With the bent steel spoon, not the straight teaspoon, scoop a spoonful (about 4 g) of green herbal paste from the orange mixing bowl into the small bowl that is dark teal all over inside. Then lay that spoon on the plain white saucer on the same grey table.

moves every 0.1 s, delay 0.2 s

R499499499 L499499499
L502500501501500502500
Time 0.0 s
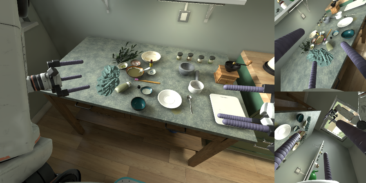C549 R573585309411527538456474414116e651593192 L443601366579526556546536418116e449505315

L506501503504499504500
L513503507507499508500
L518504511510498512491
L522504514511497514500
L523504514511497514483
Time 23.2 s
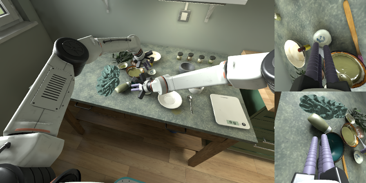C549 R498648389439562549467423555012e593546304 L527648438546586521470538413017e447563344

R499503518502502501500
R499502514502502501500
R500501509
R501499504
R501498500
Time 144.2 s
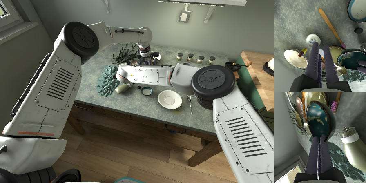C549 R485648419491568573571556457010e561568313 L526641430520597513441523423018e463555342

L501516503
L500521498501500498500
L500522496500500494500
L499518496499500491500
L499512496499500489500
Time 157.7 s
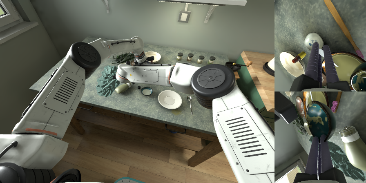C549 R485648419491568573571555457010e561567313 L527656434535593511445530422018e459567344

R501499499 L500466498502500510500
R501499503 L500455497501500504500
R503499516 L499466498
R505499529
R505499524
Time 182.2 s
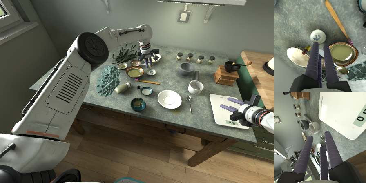C549 R621633346492560579572559462040e654555209 L526641435520597514440523423018e464558342

hold
hold
hold
hold
hold
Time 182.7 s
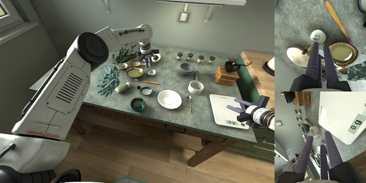C549 R627632344495560579571558460040e652545210 L526641435520597514440523423018e464558342

hold
R497498499
hold
hold
hold
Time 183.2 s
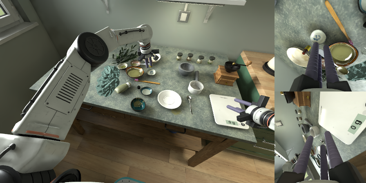C549 R627632344495561579571558460040e652545210 L526641435520597514440523423018e464558342

L503499492500501500500
L508499485500502500500
L513499479500504500500
L516499474500505500500
L519500469499506499500
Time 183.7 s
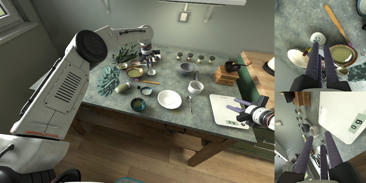C549 R627632344495561579571558460040e652545210 L528641432520597513439523424018e464555342

L521500466499508499500
L523501461500509500500
L525502457500510500500e501490496
L526503454499511499500
L525503454499511499500
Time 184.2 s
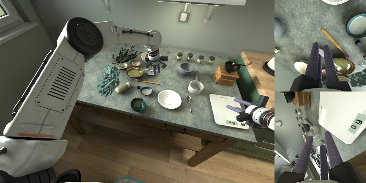C549 R627632344495561579571558460040e652545210 L542642412522597510428523434018e463544339

L525503453499511499500
L525503453499511499500
L525504453499512499500e510497497
L525504454499512499500e511499497
L524504455499511499500e513500497
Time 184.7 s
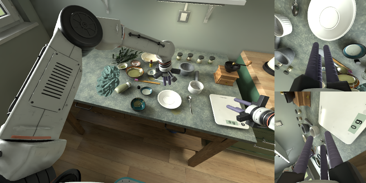C549 R627632344495561579571558460040e651545210 L555644390525597505417524449018e465539337

L523504456500510499500e514500497
L521505460500510499500e514502497
L518507464499509499500e515505498
L515510471499507500500e514508499
L512512478500505500500
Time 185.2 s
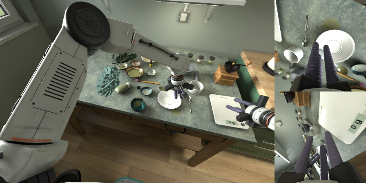C549 R627632344495561579571558460040e651545211 L569647364526596499408525469018e473537334

L508514485500503499500
L504514490500502499500
L500513495
L499511498
L499508499
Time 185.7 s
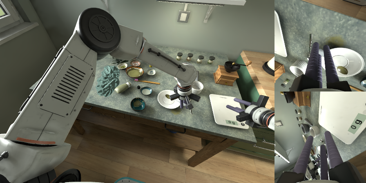C549 R626632344495561579571558460040e651545211 L574654355526596496406525475018e477540334

L499505499
L499503499
L499502500
L499501500
hold
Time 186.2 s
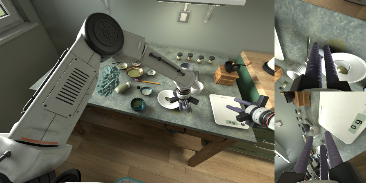C549 R626632344495561579571558460040e651545211 L575659355526596496406525475018e479542334

hold
hold
hold
hold
L498498500
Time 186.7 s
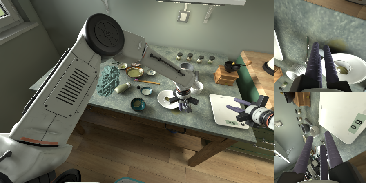C549 R626632344495561579571558460040e651545211 L575660355527596496406525475018e479543334

hold
hold
hold
L499500499499500499500
L499500499498500498511
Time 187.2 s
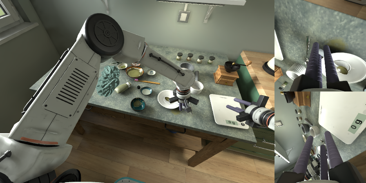C549 R626632344495561579571558460040e651545211 L575659355527596496406525475018e479542334

hold
L499499500
hold
hold
hold
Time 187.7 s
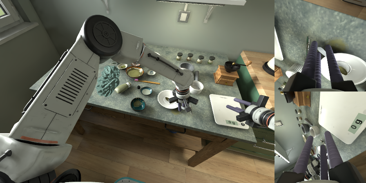C549 R626632344495561579571558460040e651545210 L575660355528596494407526475029e478544335

L498498499
L497495499
L496490500
L495484500e493496501
L494480500500500500505e491494501
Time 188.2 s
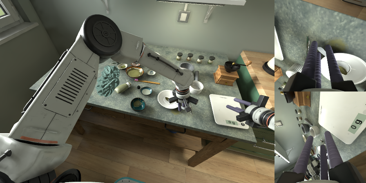C549 R626632344495561579571558460040e651545211 L574659355528596494407526475029e477543335

L493474499e490489499
L492468499500500500512
L491463498
L491459498500500500506
L491458498e485483494
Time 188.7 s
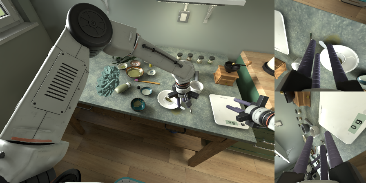C549 R626633344495561579571558460040e651546210 L572647355528596495407526475041e472536334

L491461497499501500503
L492467498
L495474499500500500500
L497486498
hold
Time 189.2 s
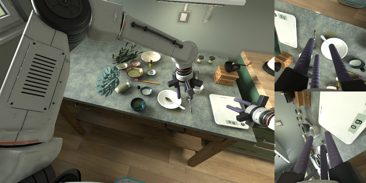C549 R627632345495561579571558460040e652545211 L567626354529596495407526475050e463525330

hold
hold
hold
hold
hold
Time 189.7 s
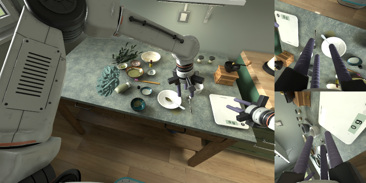C549 R627632345495561579571558460040e651545211 L567623354528596495407526475050e462523329

hold
hold
hold
hold
hold
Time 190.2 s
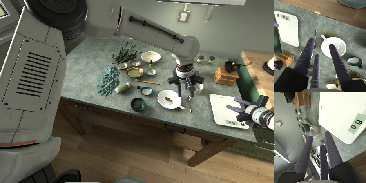C549 R627632345495561579571558460040e651545211 L567623354528596495407526475050e462523329

hold
hold
hold
hold
hold
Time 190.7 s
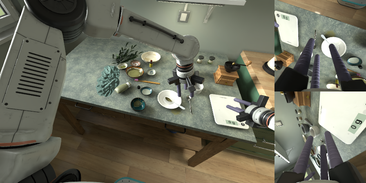C549 R627632344495561579571558460040e651545211 L567623354528596495407526475050e462523329

hold
hold
hold
hold
hold
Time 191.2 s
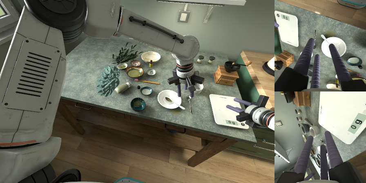C549 R627632344495561579571558460040e651545211 L567623354528596495407526475050e462523329

done
